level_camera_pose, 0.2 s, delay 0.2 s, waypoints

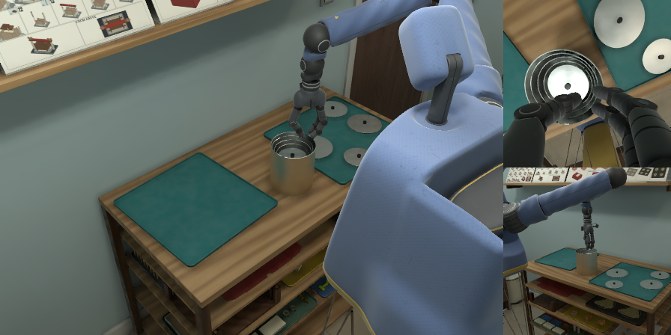R 187 1017 1469, -1 100 0, 98 1 18, 16, tips 0 -20 177, 15 19 178, -15 19 178. Base. Camera 2081, 0 63 78, 100 1 0
R547754617499600500598501518016t500500500i500500500m500500500 B500500500

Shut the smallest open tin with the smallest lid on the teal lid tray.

R559757623500600500600500506017i500501500 B500500501
